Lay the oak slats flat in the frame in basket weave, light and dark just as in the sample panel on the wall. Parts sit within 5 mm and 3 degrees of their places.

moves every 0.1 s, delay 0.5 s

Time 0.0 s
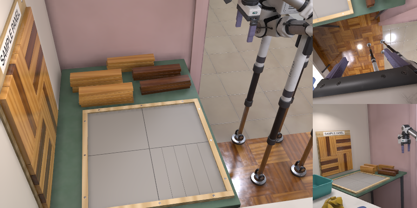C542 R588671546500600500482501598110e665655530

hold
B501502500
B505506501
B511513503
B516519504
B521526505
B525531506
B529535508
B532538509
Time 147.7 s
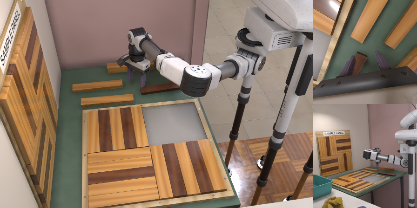C542 R479731546494600499423496564057e531670471

R497498542500519499500
R497499541500518499500
R497500539500518499500
R497503533500515499500
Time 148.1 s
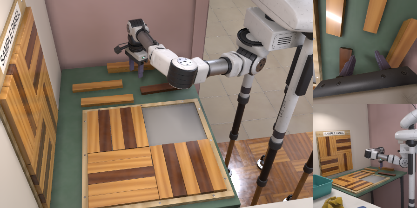C542 R478730561496600499441498580057e521671483

R498507523500511499500e492504521
R499508513500506500500
R500505505
hold
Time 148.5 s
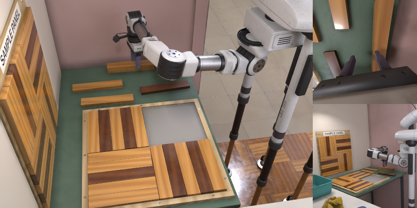C542 R476730580499600499468500595057e512673498

R500500500
hold
R500504500501500500500
R501513500
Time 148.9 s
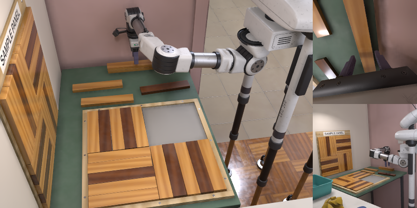C542 R476732591500600499484501599057e509674508

R502516499
R501512500
R500506500
hold
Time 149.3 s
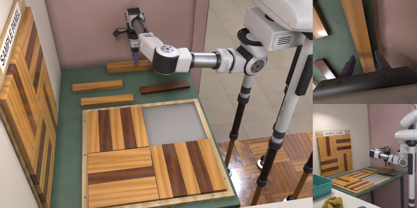C542 R476733591500600500485500599057e509675508

hold
R500500500500500500478
hold
hold
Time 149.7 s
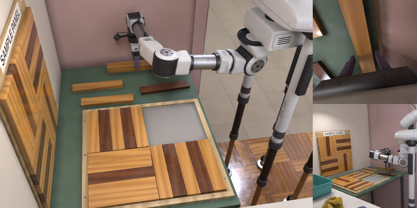C542 R476738591500600500485500599057e508678507

hold
hold
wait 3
R501493497
R504485491
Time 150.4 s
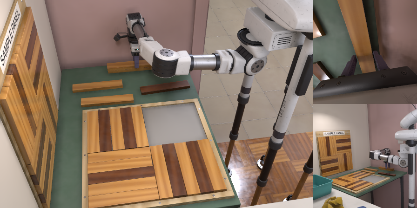C542 R476738591500600500485500599045e508678507

R510483477499500500500e509487480
R516486463e515487467
R520492454498500499500e520491458
R522496451e523496456
R522498450498500499500e526497456
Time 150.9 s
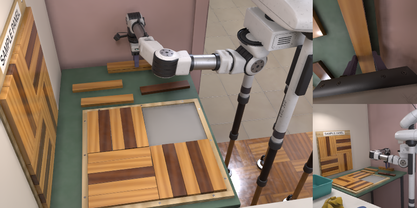C542 R476737590500600500485500599044e508678507

R522499449498500499500e529497457
R523499449498500499500e532498459
R523499450498500500500e535499460
R522499450498500500500e538499462
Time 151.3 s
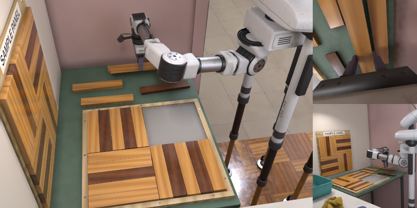C542 R483732575500600499485501599044e514673494

R522499450498500499500e540499465
R522499449498500499500e543500467
R522498449498500499500e546500469
R522499450498500500500
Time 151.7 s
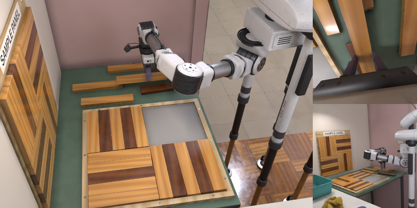C542 R492731554501600496485504599044e526672476

R522499450498501500500
R522499450497500499500
R522499450e553501482
R522499450498500500500
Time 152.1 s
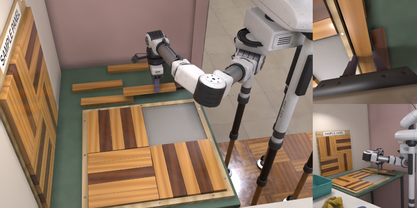C542 R502731533501600494485506599044e543672460

R522498449498500500500
R523498449498500500500
R522499450498500499500e553504496
R522500451497500499500e550504499
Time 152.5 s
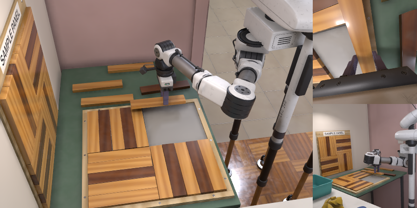C542 R511731512502600491485509598044e564674449

R520502455e544504502
R515506467e534506502
R509508479499500500500
R504506491
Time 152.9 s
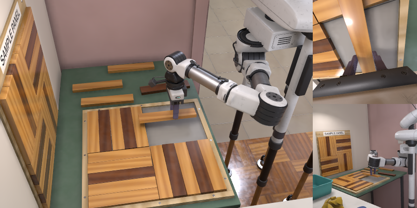C542 R519730493501599489485511598044e588677443

R501502497
hold
hold
R500510498
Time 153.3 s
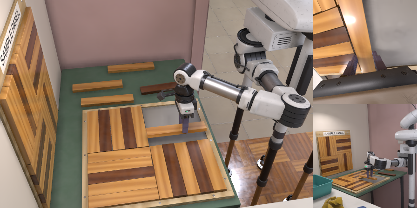C542 R527732474502599487485513598044e606679443

R501518495501500501500
R501517495
R501510497
R500504499
hold
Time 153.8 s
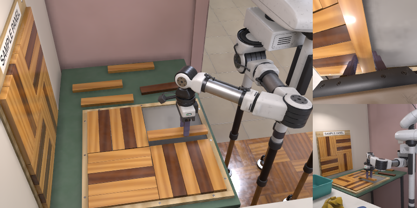C542 R528733473502599486485514598044e608680443

hold
R500501500500500500510
hold
hold
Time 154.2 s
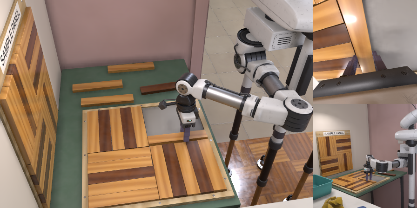C542 R528739471501599487485513598044e610684443

hold
R500500500
hold
R500500498
R501500494
R501500493
